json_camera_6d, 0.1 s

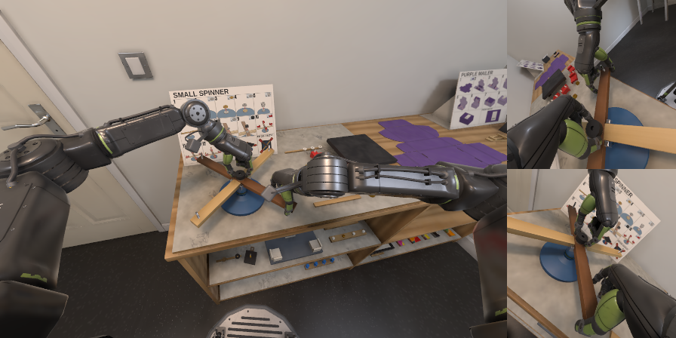R 80 90 504, 0 72 69, -33 -66 68, 50, tips 15 2 125, 15 91 126, 6 44 74, -10 40 66, -21 39 60. L -44 16 546, 0 73 68, -100 -2 2, 14, tips 15 -27 124, 15 -68 125, 6 -44 63, -10 -42 56, -22 -41 52. Base. Head 3 44. Camera 513, 0 -72 -69
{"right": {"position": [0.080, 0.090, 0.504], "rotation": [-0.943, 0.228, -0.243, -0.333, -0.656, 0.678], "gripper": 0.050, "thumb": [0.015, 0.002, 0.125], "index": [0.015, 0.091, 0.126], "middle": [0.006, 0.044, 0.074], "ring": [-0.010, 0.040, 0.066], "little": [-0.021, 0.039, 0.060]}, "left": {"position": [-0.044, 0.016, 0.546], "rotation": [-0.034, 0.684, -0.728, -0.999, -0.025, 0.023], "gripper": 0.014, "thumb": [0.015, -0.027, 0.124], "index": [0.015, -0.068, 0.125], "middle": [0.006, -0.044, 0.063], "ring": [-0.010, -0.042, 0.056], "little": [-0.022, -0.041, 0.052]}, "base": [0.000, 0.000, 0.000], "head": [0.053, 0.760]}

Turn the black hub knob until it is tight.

{"right": {"position": [0.080, 0.090, 0.504], "rotation": [-0.943, 0.228, -0.244, -0.333, -0.656, 0.677], "gripper": 0.050, "thumb": [0.015, 0.002, 0.124], "index": [0.015, 0.092, 0.125], "middle": [0.006, 0.044, 0.075], "ring": [-0.010, 0.040, 0.066], "little": [-0.021, 0.039, 0.060]}, "left": {"position": [-0.044, 0.017, 0.545], "rotation": [-0.424, 0.625, -0.656, -0.906, -0.295, 0.304], "gripper": 0.000, "thumb": [0.017, -0.050, 0.117], "index": [0.019, -0.044, 0.117], "middle": [0.006, -0.044, 0.063], "ring": [-0.010, -0.042, 0.056], "little": [-0.021, -0.041, 0.052]}, "base": [0.000, 0.000, 0.000], "head": [0.054, 0.760]}
